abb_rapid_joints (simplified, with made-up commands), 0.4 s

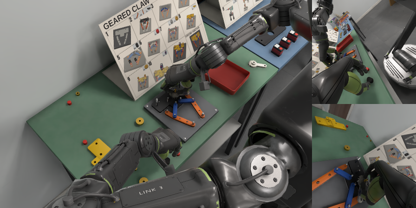R joints 69 33 -95 113 36 -57 56, 434 -17 39, 2 0 -100, 80 61 1, 4, tips 18 33 106, 19 59 108, 6 45 63, -10 42 56, -22 42 51. L joints 105 65 -141 129 101 -26 -47, 278 179 46, -2 0 -100, -1 100 0, 25, tips 15 -26 125, 23 -67 125, 6 -67 125, -10 -40 66, -21 -39 60. Torso joints 385. Base. Camera 16 492 915, 40 -40 -82, -70 -71 0
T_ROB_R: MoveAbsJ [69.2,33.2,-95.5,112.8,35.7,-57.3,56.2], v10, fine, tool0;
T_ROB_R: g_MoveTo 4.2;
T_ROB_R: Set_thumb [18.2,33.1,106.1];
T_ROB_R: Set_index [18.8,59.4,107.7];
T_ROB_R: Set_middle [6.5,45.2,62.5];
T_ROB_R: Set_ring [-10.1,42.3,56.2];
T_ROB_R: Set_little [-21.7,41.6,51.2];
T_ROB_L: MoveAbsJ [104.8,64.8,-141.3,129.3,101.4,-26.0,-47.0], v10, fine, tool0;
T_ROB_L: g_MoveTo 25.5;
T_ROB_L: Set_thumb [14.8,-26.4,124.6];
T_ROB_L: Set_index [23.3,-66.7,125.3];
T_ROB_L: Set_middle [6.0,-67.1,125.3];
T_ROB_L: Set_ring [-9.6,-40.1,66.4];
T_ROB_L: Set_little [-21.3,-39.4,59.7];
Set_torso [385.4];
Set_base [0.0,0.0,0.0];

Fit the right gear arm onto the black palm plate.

T_ROB_R: MoveAbsJ [69.0,33.2,-95.5,112.6,35.5,-57.2,56.2], v10, fine, tool0;
T_ROB_R: g_MoveTo 0.0;
T_ROB_R: Set_thumb [17.6,36.0,104.4];
T_ROB_R: Set_index [19.3,54.8,105.6];
T_ROB_R: Set_middle [6.5,45.2,62.4];
T_ROB_R: Set_ring [-10.5,41.8,56.7];
T_ROB_R: Set_little [-21.0,40.7,51.8];
T_ROB_L: g_MoveTo 25.6;
T_ROB_L: Set_thumb [14.6,-26.6,124.6];
T_ROB_L: Set_index [23.3,-66.9,125.4];
T_ROB_L: Set_middle [6.0,-67.3,125.4];
T_ROB_L: Set_ring [-9.7,-40.9,66.0];
T_ROB_L: Set_little [-21.1,-39.5,59.7];
Set_base [-0.1,-0.2,0.0];
